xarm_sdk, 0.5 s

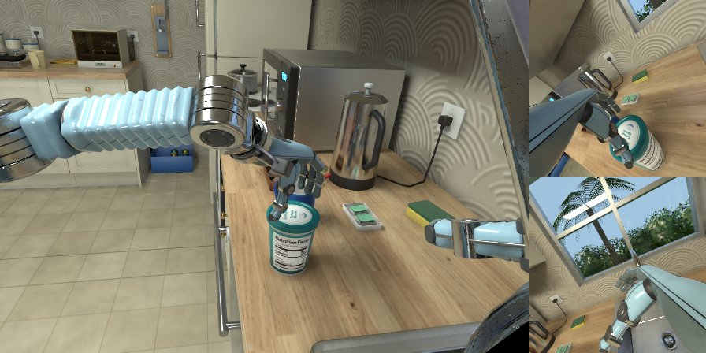R 471 -281 328, 72 52 -45, 58 -81 -1, 108, tips 16 23 126, 25 155 127, 7 155 127, -11 156 122, -28 156 103. L 692 12 140, 0 0 -100, -100 9 0, 98, tips 16 -33 127, 25 -148 127, 6 -148 127, -11 -148 123, -28 -149 107. Camera 240 -226 438, 74 50 -45, 58 -81 5
right.set_servo_cartesian([470.8, -281.3, 328.0, -179.0, -63.2, 34.8])
right.set_gripper_position(850)
right.move_thumb(16.1, 22.8, 126.3)
right.move_index(24.9, 155.3, 127.3)
right.move_middle(6.5, 155.1, 127.3)
right.move_ring(-11.4, 155.8, 122.5)
right.move_little(-28.0, 155.9, 103.0)
left.set_servo_cartesian([691.6, 11.8, 140.2, -179.8, 0.2, -94.9])
left.set_gripper_position(773)
left.move_thumb(15.8, -33.0, 127.2)
left.move_index(24.8, -147.9, 126.9)
left.move_middle(6.0, -147.6, 127.2)
left.move_ring(-11.1, -148.3, 122.6)
left.move_little(-27.6, -148.5, 107.2)

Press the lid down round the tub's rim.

right.set_servo_cartesian([470.7, -281.4, 328.0, -179.0, -63.2, 34.9])
left.set_servo_cartesian([691.1, 11.3, 137.1, -179.8, 0.1, -94.9])
left.set_gripper_position(566)
left.move_thumb(16.1, -43.8, 127.4)
left.move_index(24.8, -131.7, 127.1)
left.move_middle(6.0, -132.1, 127.2)
left.move_ring(-11.0, -133.4, 122.6)
left.move_little(-27.7, -134.7, 106.0)
